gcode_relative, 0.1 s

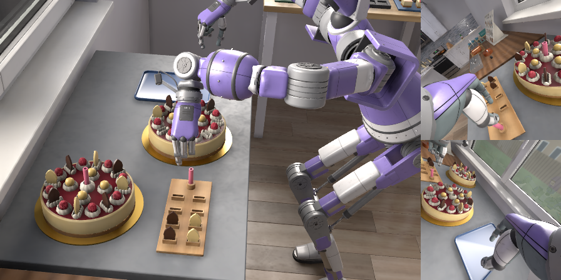R 477 -173 972, 0 0 -100, 94 34 0, 25, tips 15 19 125, 15 75 126, 6 43 74, -10 40 66. L 607 345 919, 0 0 -100, -15 -99 0, 14, tips 15 -26 125, 15 -67 126, 6 -43 74, -10 -40 66. Base. Camera 678 1414 1756, -11 -80 -59, -99 10 4

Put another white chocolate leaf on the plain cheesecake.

T1 G91 G1 X0.0 Y0.0 Z0.0 A0.0 B0.0 C0.0 S24.6
T2 G91 G1 X-5.2 Y22.6 Z-4.4 A0.0 B0.0 C-0.3 S13.8
